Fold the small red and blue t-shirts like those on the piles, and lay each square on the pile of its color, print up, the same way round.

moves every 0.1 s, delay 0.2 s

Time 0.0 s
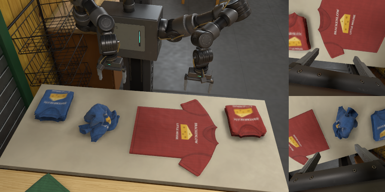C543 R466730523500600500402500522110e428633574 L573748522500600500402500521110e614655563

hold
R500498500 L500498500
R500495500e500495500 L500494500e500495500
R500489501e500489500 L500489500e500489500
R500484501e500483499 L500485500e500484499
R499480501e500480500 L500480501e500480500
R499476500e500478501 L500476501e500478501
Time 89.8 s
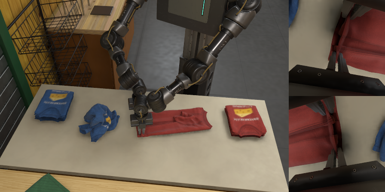C543 R498797523501600496401500487007e464706572 L501798495499600503599501513009e566711517

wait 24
R500504500
hold
R500503500
hold
hold
hold
hold
hold
hold
hold
R500502500
R500503500
hold
hold
hold
hold
hold
hold
hold
hold
hold
hold
hold
hold
hold
hold
hold
hold
hold
L501504500e494491494
Le490484490
Le487482490
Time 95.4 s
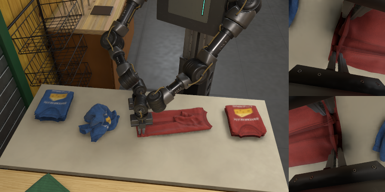C543 R498797523501600496401500487007e464706572 L501798495499600503599501513009e565709516

L501504501e486482492
Le484481495
Le483480499
R500500500 L501501500
R500495500500500500500 L502496500
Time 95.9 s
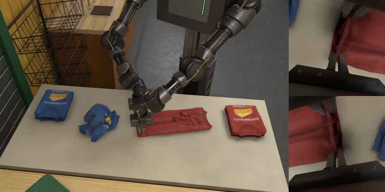C543 R498797523500600496401500487007e464706572 L501798495499600502599500513009e557699512

R499489500500500501500 L502489501500500501500
R500483499501500502500 L502482501
R501478499501500502500e496489491 L503478501499500502500
R501475500500500502500e494484488 L502475501499500502500
R500474501500500503500e493480486 L502474500500500503500
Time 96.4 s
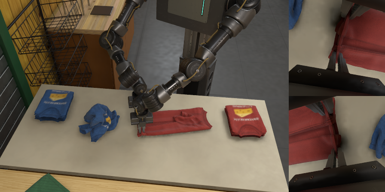C543 R498792523499600497401498487007e462703570 L502792495498600502599502513008e564703508

R500473500499500504500e494478485 L500472500500500504500
R501473500499500504500e495477484 L501473500500500504500
R502473500499500504500e496476484 L502473500500500504500e506499492
R501476501499500504500e497478485 L501476500501500503500e504495490
R501480501499500503500e498481487 L499479499500500503500e502491487
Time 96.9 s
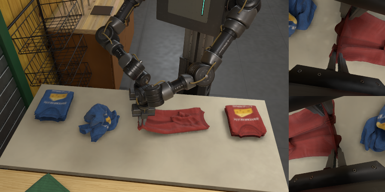C543 R498777523493600495401492487007e459691562 L502778495491600501599509514008e570705503

R501483501500500502500e500483488 L497481500500500503500e503478474
R502481500500500503500e502478485 L502481500500500503500e506471467
R503477499499500504500e504469480 L506479500501500503500e510477471
R504474500498500505500e506463477 L506476501501500505500e512484477
R504473501499500506500e510462477 L505473501501500506500e513485479
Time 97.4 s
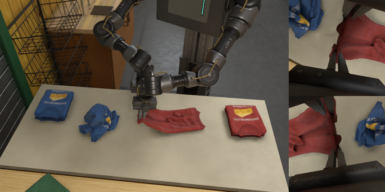C543 R499766523487599493402486487007e459679554 L503766495485599500598515513008e574695491

R504475501499500506500e513464479 L504474501500500505500e512484481
R503479501499499505500e513469482 L504479501500501504500e510485484
R502483501499499503500e511475487 L503484501500501503500e509487486
R502488500500500502500e509481490 L501488500500500503500e506490490
R501493500e506489494 L501493500e504494494
